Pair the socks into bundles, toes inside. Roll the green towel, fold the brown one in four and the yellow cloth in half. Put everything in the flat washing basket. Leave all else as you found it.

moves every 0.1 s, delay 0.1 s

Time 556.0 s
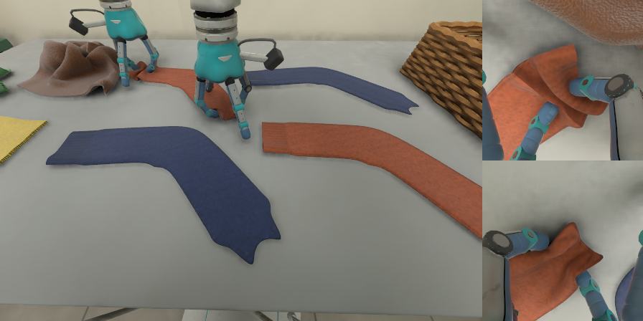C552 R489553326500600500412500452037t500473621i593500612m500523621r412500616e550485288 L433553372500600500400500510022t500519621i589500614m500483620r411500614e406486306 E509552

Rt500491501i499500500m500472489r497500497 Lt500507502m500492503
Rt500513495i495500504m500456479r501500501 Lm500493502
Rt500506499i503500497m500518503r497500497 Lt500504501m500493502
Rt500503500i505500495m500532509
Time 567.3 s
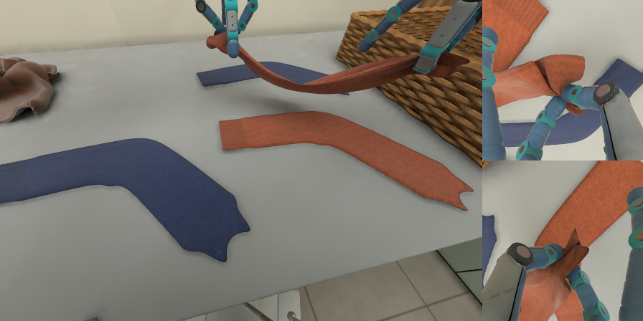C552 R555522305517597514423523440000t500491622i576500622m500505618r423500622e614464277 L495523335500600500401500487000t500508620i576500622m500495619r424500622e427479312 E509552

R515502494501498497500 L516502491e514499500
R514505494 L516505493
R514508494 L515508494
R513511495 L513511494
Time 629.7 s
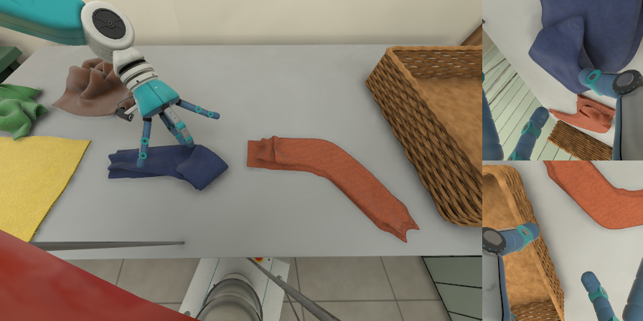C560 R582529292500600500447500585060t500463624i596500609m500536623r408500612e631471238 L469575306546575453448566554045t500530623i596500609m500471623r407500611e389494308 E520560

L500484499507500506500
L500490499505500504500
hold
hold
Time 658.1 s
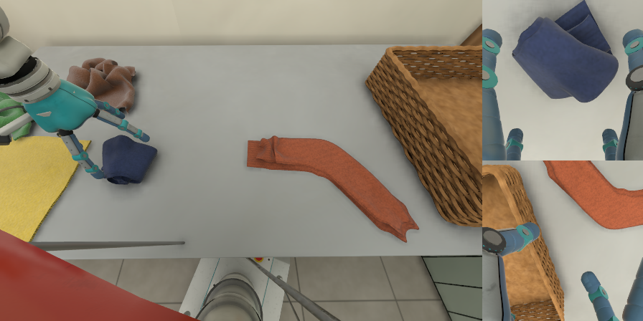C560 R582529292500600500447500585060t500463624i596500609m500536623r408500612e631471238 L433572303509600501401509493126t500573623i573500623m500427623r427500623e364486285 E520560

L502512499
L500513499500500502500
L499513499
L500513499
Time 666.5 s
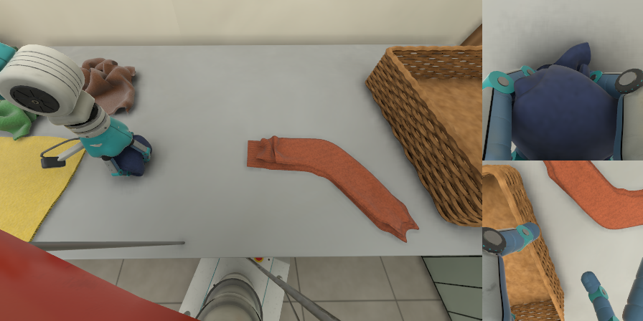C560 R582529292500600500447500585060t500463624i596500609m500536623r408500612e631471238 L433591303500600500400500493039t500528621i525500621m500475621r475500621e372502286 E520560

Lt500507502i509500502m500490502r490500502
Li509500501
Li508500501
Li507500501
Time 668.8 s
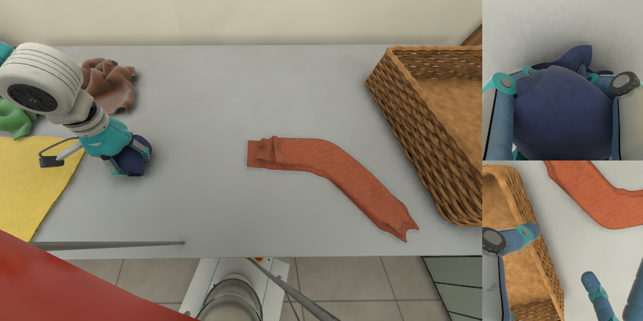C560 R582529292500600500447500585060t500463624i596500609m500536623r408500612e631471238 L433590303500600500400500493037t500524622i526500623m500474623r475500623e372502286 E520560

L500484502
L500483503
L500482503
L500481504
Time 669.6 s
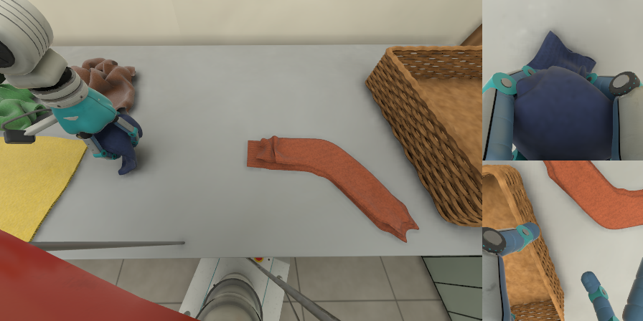C560 R582529292500600500447500585060t500463624i596500609m500536623r408500612e631471238 L433574306500600500400500493037t500524622i526500623m500474623r475500623e369491290 E520560

L500475516
L500474520
L500473522
L500471525
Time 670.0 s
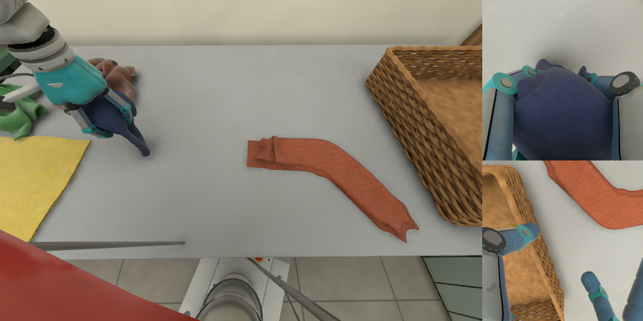C560 R582529292500600500447500585060t500463624i596500609m500536623r408500612e631471238 L433565313500600500400500493037t500524622i526500623m500474623r475500623e368486292 E520560

L500469527
L500468529
L500471527
L500482516
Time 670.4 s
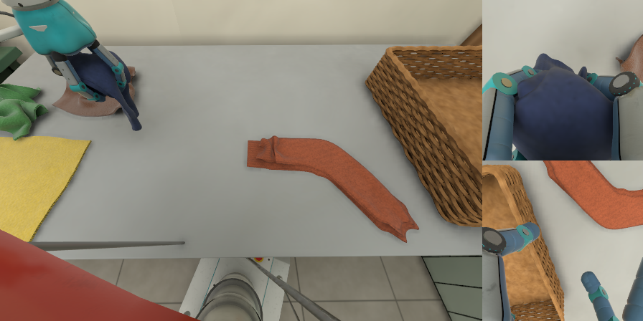C560 R582529292500600500447500585060t500463624i596500609m500536623r408500612e631471238 L433552324500600500400500493037t500524622i526500623m500474623r475500623e369479296 E520560

hold
hold
hold
L500499500
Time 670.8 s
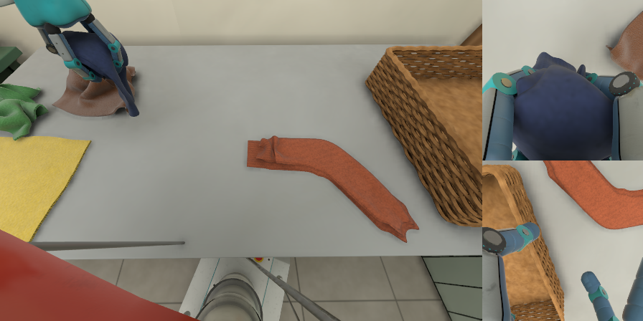C560 R582529292500600500447500585060t500463624i596500609m500536623r408500612e631471238 L433548329500600500400500493037t500524622i526500623m500474623r475500623e370477297 E520560

hold
hold
hold
hold
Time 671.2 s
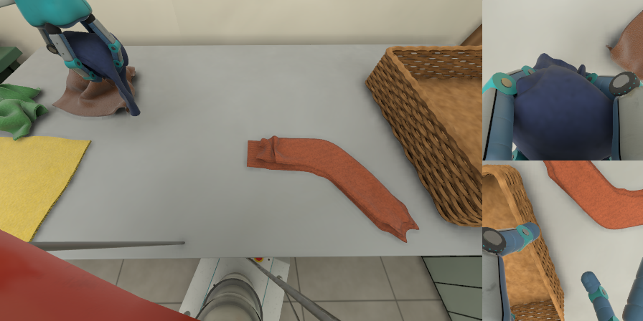C560 R582529292500600500447500585060t500463624i596500609m500536623r408500612e631471238 L433548329500600500400500493037t500524622i526500623m500474623r475500623e370477297 E520560

hold
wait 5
L496494500500493500500
L493490501500487500500
L491488501500485500500
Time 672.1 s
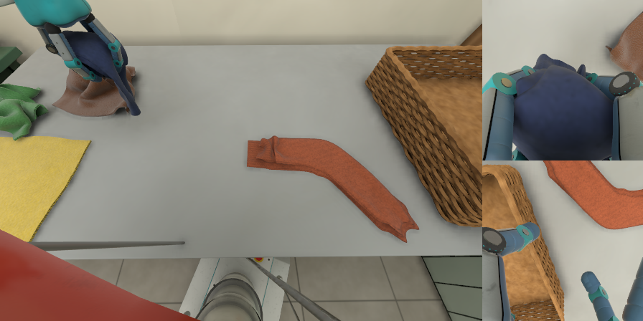C560 R582530292500600500447500585060t500463624i596500609m500536623r408500612e631471238 L433548329500600500401500489037t500524622i526500623m500474623r475500623e370477297 E520560

L491488501500485500500
L491488501500484500500
L492489502500484500500
L492489502500485500500
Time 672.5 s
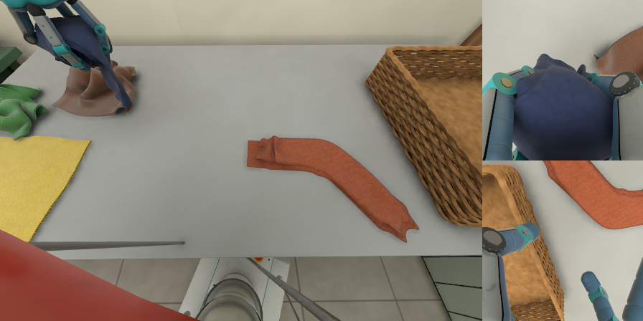C560 R582529292500600500447500585060t500463624i596500609m500536623r408500612e631471238 L428542330500600500407500464037t500524622i526500623m500474623r475500623e367472295 E520560

L492488501500485500500
L492488501501485500500
L492489501501486500500
L495493501500491500500
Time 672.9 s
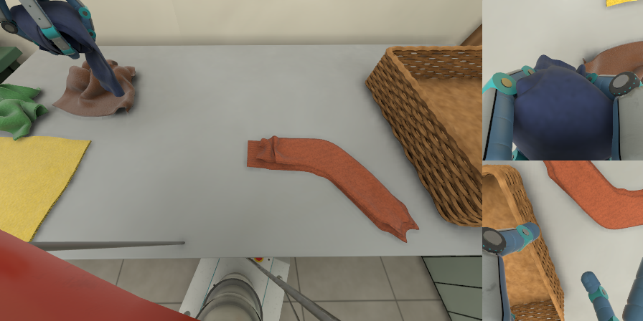C560 R582529292500600500447500585060t500463624i596500609m500536623r408500612e631471238 L425538331500600501417500444037t500524622i526500623m500474623r475500623e365467293 E520560

hold
hold
L500498499
hold
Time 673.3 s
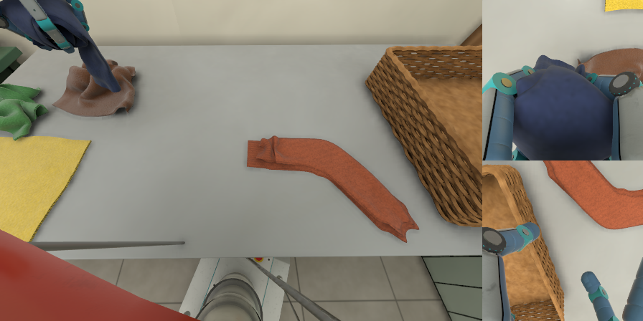C560 R582529292500600500447500585060t500463624i596500609m500536623r408500612e631471238 L424537331500600500420500440037t500524622i526500623m500474623r475500623e365467293 E520560

hold
B500500498
B500500496
B500500493
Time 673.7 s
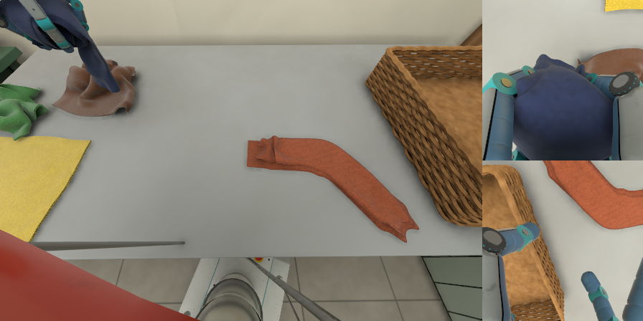C560 R582529292500600500447500585060t500463624i596500609m500536623r408500612e631471238 L424537331500600500420500440037t500524622i526500623m500474623r475500623e365467293 E520560

B500500489
B500500486
B500499485
B500499484
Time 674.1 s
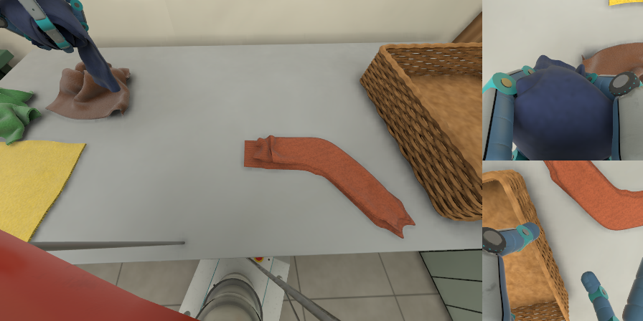C560 R582529291500600500447500585060t500463624i596500609m500536623r408500612e631471238 L424537331500600500420500440037t500524622i526500623m500474623r475500623e365467292 E520560

B500498483
B500497482
B500497482
B500496483
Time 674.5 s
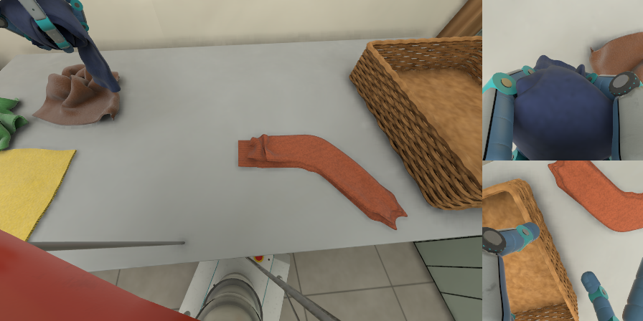C560 R582530291500600500447500585060t500463624i596500609m500536623r408500612e631471239 L424537331500600500420500440037t500524622i526500623m500474623r475500623e365467292 E520560

B500495483
B500495484
B500494485
B500493487
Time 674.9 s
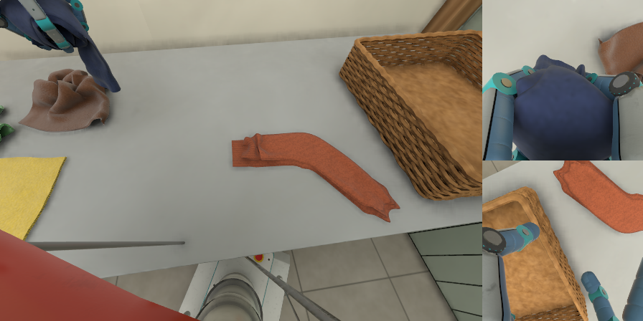C560 R582530291500600500447500585060t500463624i596500609m500536623r408500612e631471238 L424537331500600500420500440037t500524622i526500623m500474623r475500623e365467292 E520560

B500493488
B501492489
B502492491
hold
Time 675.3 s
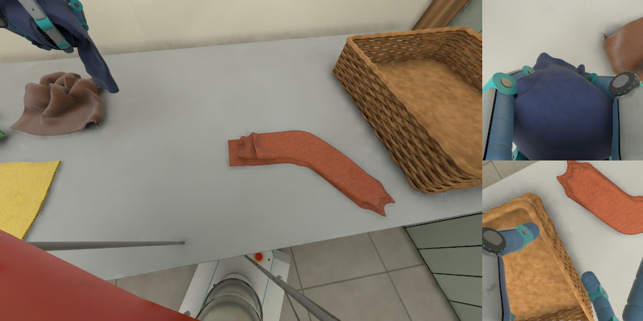C560 R582529291500600500447500585060t500463624i596500609m500536623r408500612e631471238 L424537331500600500420500440037t500524622i526500623m500474623r475500623e365467292 E520560

B502491496
B502491491
B502491482
B502490472
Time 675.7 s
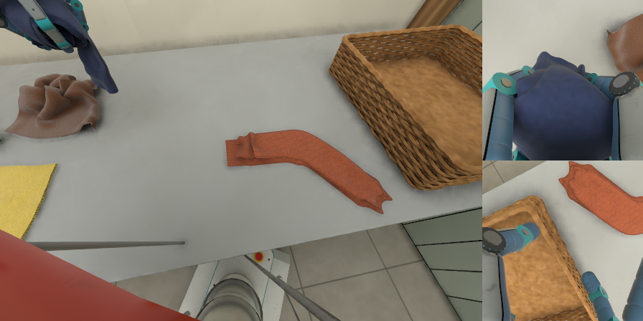C560 R582529291500600500447500585060t500463624i596500609m500536623r408500612e631471238 L424537331500600500420500440037t500524622i526500623m500474623r475500623e365467292 E520560

R501499498 L501499500 B502490464
R501499499 B502489456
B502488448
B503486442
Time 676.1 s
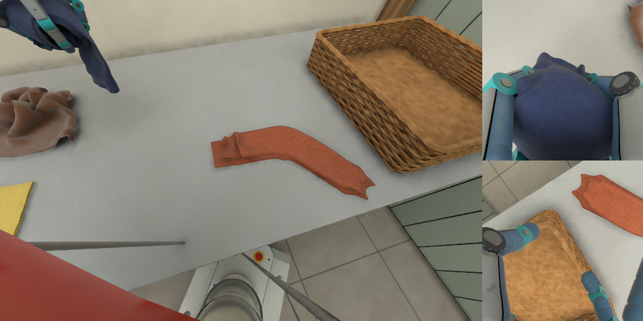C560 R582529291500600500447500585060t500463624i596500609m500536623r408500612e631471238 L425537331500600500420500440037t500524622i526500623m500474623r475500623e365467293 E520560

R500499499 B503485437
R501499499 L501499500 B502483435
B501481431
B501479425
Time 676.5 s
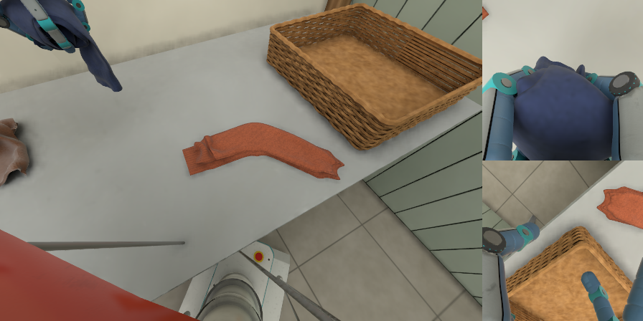C560 R582529291500600500447500585060t500463624i596500609m500536623r408500612e631471241 L425537331500600500420500440037t500524622i526500623m500474623r475500623e363467289 E520560

L501498500 B501477424
B501475423
B501473423
B501470430
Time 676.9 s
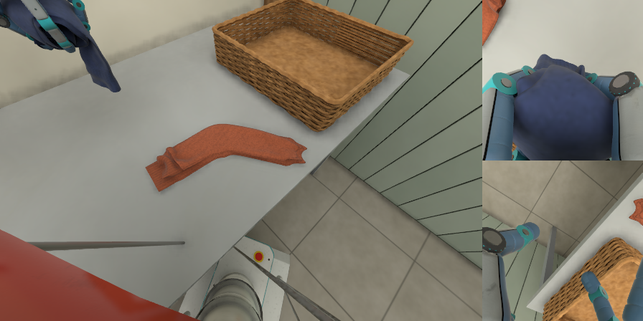C560 R582529291500600500447500585060t500463624i596500609m500536623r408500612e631471238 L425537331500600500420500440037t500524622i526500623m500474623r475500623e365468293 E520560

B500467436
B500465439
B499462442
B499460449
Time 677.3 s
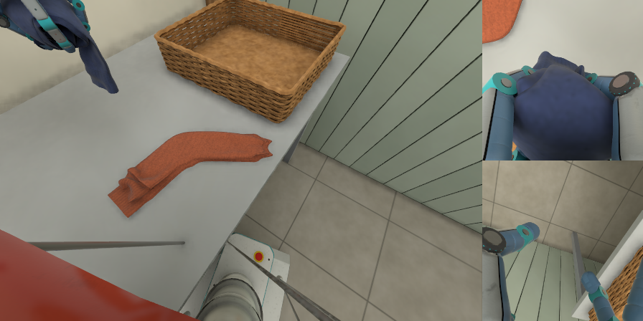C560 R582529291500600500447500585060t500463624i596500609m500536623r408500612e631471241 L425537331500600500420500440037t500524622i526500623m500474623r475500623e363468289 E520560

B499458457
B499456465
B498454476
R500499500 L499499499 B497452483
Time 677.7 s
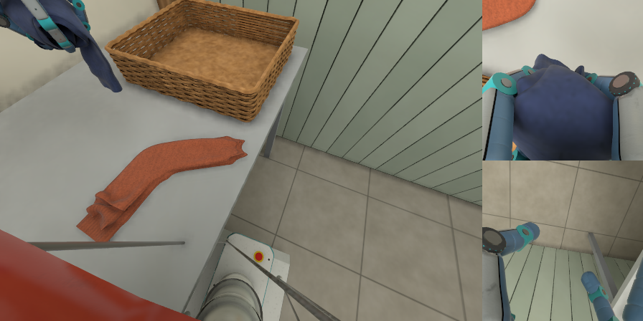C560 R582530291500600500447500585060t500463624i596500609m500536623r408500612e631471237 L425537331499600500420500440037t500524622i526500623m500474623r475500623e365468293 E520560

B496451486
B496450488
hold
L500499499
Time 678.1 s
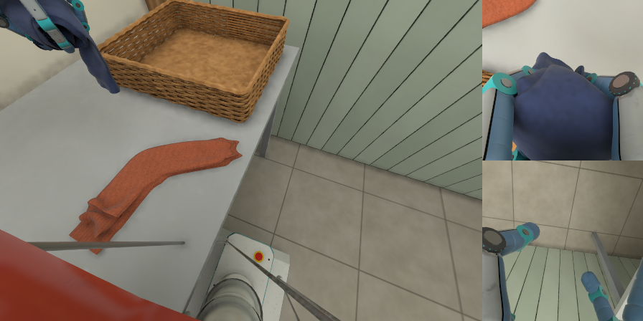C560 R582529291500600500447500585060t500463624i596500609m500536623r408500612e631471237 L425537331500600500420500440037t500524622i526500623m500474623r475500623e365467293 E520560

hold
hold
hold
hold
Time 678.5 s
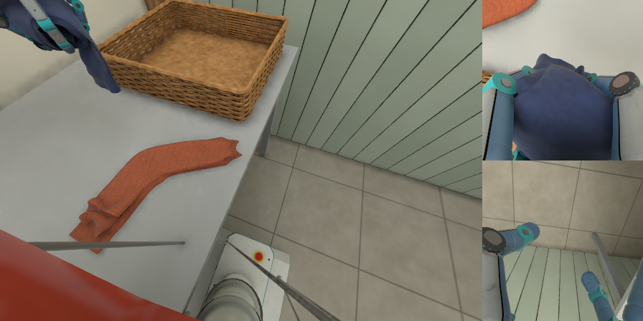C560 R582530291500600500447500585060t500463624i596500609m500536623r408500612e631471238 L425537331500600500420500440037t500524622i526500623m500474623r475500623e365467293 E520560

hold
R499498499
hold
hold
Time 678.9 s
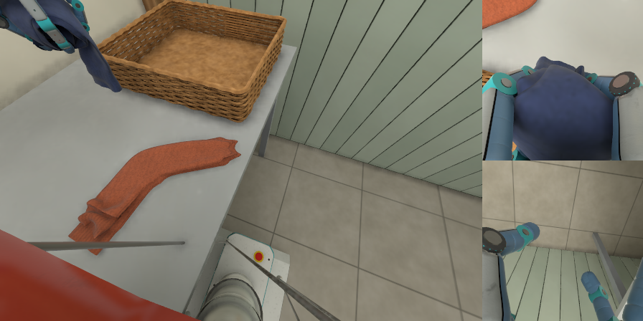C560 R582529291500600500447500585060t500463624i596500609m500536623r408500612e631471238 L425537331500600500420500440037t500524622i526500623m500474623r475500623e365467293 E520560

B500500500
E502499
E518485
E542465
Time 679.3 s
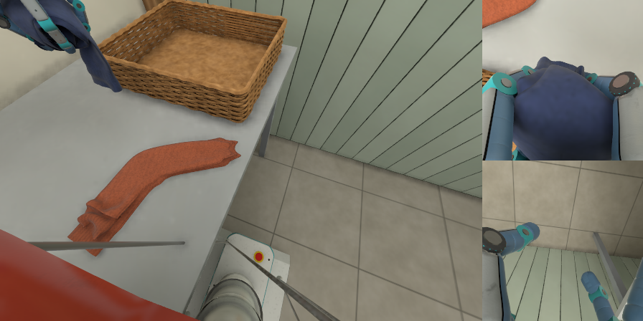C560 R583530290500600500449500586060t500463624i596500609m500536623r408500612e631471235 L426537332500600500419500441037t500524622i526500623m500474623r475500623e366467294 E521559

E563447
E565445
L500499500 E546461
hold
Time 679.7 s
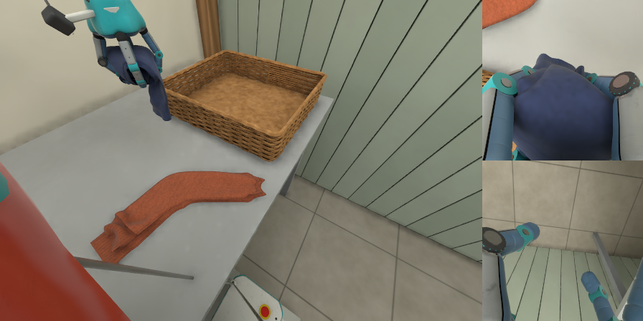C547 R594533264500600500471500596060t500463624i596500609m500536623r408500612e627475199 L453541344500600500407500463037t500524622i526500623m500474623r475500623e385471323 E535547

hold
hold
hold
hold
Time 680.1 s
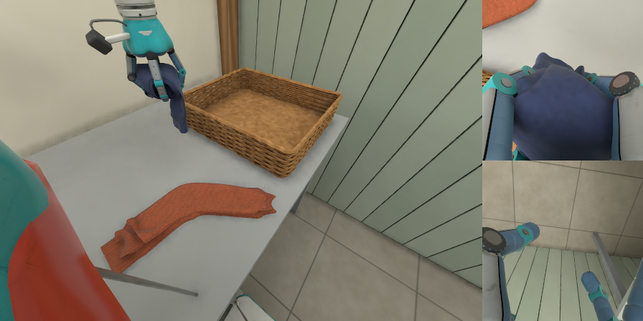C546 R595534261500600500474500597060t500463624i596500609m500536623r408500612e626476195 L456541345500600500406500466037t500524622i526500623m500474623r475500623e388472326 E537546

hold
hold
hold
hold
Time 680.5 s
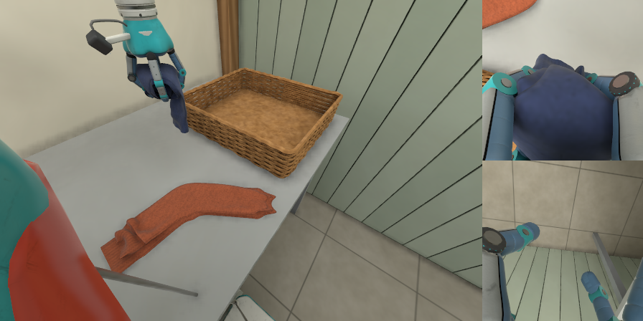C546 R595534261500600500474500597060t500463624i596500609m500536623r408500612e626476195 L456541345500600500406500466037t500524622i526500623m500474623r475500623e388472326 E537546

hold
hold
hold
hold
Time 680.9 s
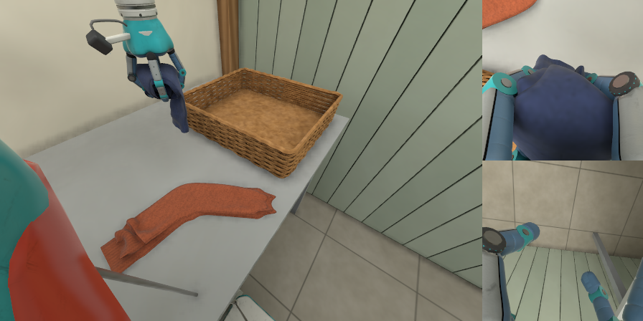C546 R595534261500600500475500597060t500463624i596500609m500536623r408500612e626476195 L456541345500600500406500466037t500524622i526500623m500474623r475500623e388472326 E537546

hold
hold
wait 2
B501500499
B502500497
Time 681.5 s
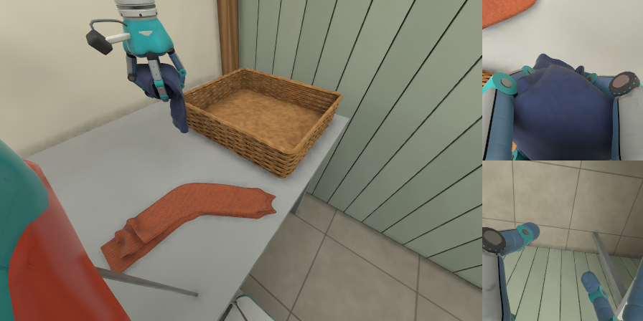C546 R595534261500600500475500597060t500463624i596500609m500536623r408500612e626476195 L456541345500600500406500466037t500524622i526500623m500474623r475500623e388472326 E537546

B504500494
B506500490
B507499488
B508499488
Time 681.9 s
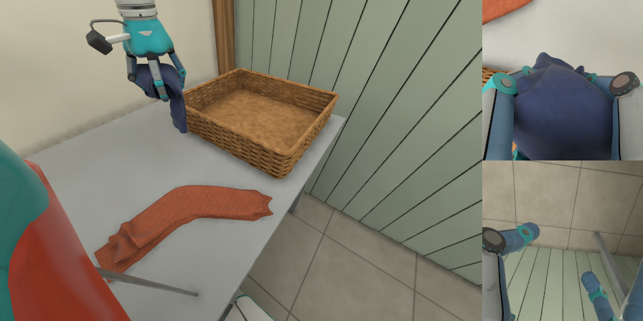C546 R595534261500600500475500597060t500463624i596500609m500536623r408500612e626476195 L456541345500600500406500466037t500524622i526500623m500474623r475500623e388472326 E537546

B509498488
B509498487
B510497488
B510497488
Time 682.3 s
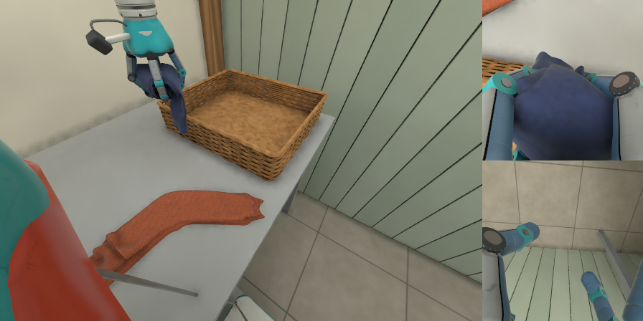C546 R595534261500600500475500597060t500463624i596500609m500536623r408500612e626476195 L456541345500600500406500466037t500524622i526500623m500474623r475500623e388472326 E537546

B510496489
B510495488
B509495490
B508494492
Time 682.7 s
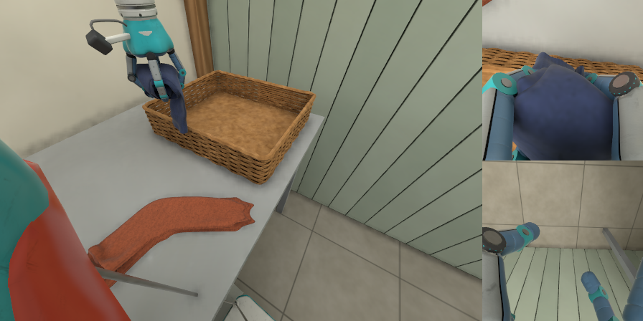C546 R595534261500600500475500597060t500463624i596500609m500536623r408500612e626476195 L456541345500600500406500466037t500524622i526500623m500474623r475500623e388472326 E537546

B507494491
B506493492
B504493494
B502493496
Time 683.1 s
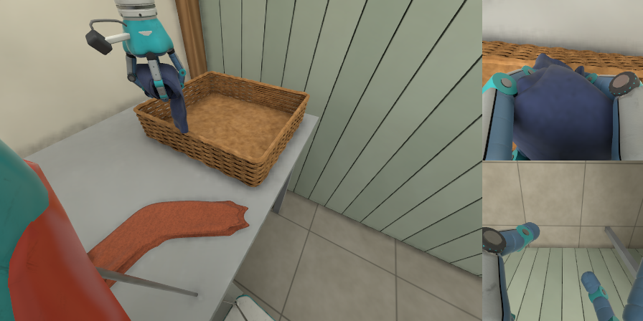C546 R595534261500600500475500597060t500463624i596500609m500536623r408500612e626476195 L456541345500600500406500466037t500524622i526500623m500474623r475500623e388472326 E537546

B503493494
B510493484
B521492469
R503501500 L504499502 B531492461
